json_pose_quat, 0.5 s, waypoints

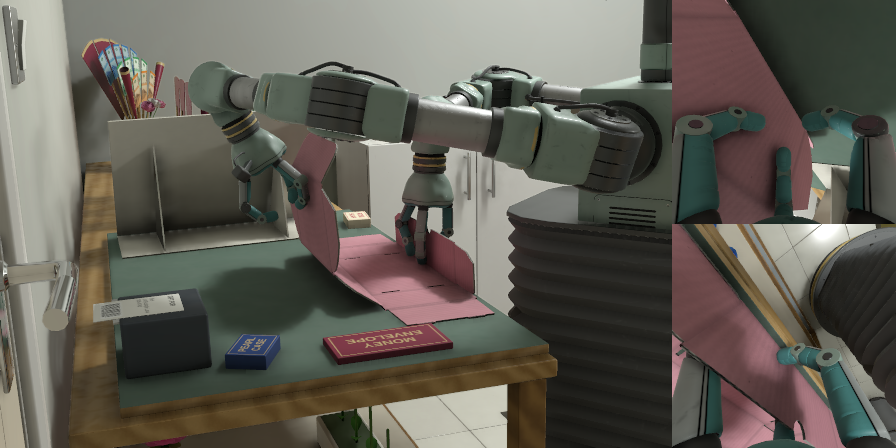R 401 93 30, 3 6 -100, -98 19 -2, 28, tips 0 -34 145, -1 0 137, -26 15 146. L 543 299 138, -29 -36 -89, 55 70 -46, 45, tips 0 30 133, 26 -16 133, -26 -16 133. Base. Camera -364 1387 439, 58 -78 -23, -81 -59 -4
{"right": {"position": [0.401, 0.093, 0.030], "rotation": [0.032, -0.635, 0.772, 0.014], "gripper": 0.028, "thumb": [0.000, -0.034, 0.145], "index": [-0.001, 0.000, 0.137], "middle": [-0.026, 0.015, 0.146]}, "left": {"position": [0.543, 0.299, 0.138], "rotation": [0.079, -0.318, -0.918, 0.225], "gripper": 0.045, "thumb": [0.000, 0.030, 0.133], "index": [0.026, -0.016, 0.133], "middle": [-0.026, -0.016, 0.133]}, "base": [0.000, 0.000, 0.000]}

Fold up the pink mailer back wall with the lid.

{"right": {"position": [0.400, 0.091, 0.021], "rotation": [0.023, -0.634, 0.773, 0.005], "gripper": 0.031, "thumb": [0.000, -0.032, 0.144], "index": [-0.005, -0.002, 0.134], "middle": [-0.025, 0.020, 0.149]}, "left": {"position": [0.532, 0.286, 0.087], "rotation": [0.079, -0.317, -0.917, 0.227], "gripper": 0.044, "index": [0.026, -0.015, 0.133], "middle": [-0.027, -0.015, 0.133]}}
